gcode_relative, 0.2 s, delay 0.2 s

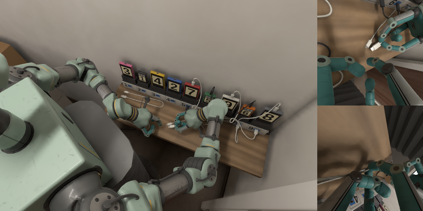R 443 -56 823, -52 45 -73, -56 48 68, 12, tips 0 28 100, 7 0 140, -8 0 141. L 376 1 853, 52 -44 -73, 56 -48 68, 10, tips 0 0 147, 16 -10 108, -17 -10 109. Base. Camera 169 -295 1705, 28 39 -88, 75 -66 -5

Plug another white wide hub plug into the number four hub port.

T1 G91 G1 X0.8 Y-0.6 Z3.8 A0.0 B0.0 C0.0 S9.8
T2 G91 G1 X0.0 Y0.0 Z0.0 A0.0 B0.0 C0.0 S10.1
